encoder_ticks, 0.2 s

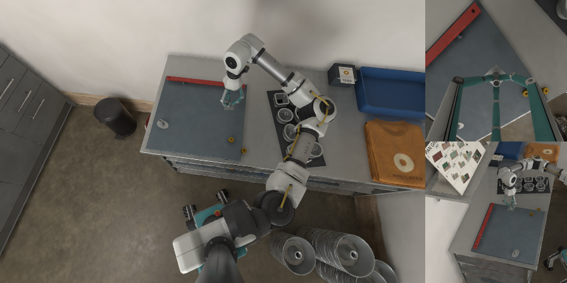R joints 100 58 -78 89 -88 105 41, 560 -306 126, 0 0 -100, -99 16 0, 13, tips 0 -12 199, 11 7 199, -12 7 199. Torso joints 275. Base. Camera 117 -30 914, 33 -13 -93, -38 -92 0
3185,2703,1157,3059,1042,3243,2510,13,0,-12,199,11,7,199,-12,7,199,275,0,0,2048

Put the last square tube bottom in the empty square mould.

3184,2783,1163,3034,1026,3255,2387,0,0,1,194,-8,-5,191,7,-5,190,275,0,0,2048
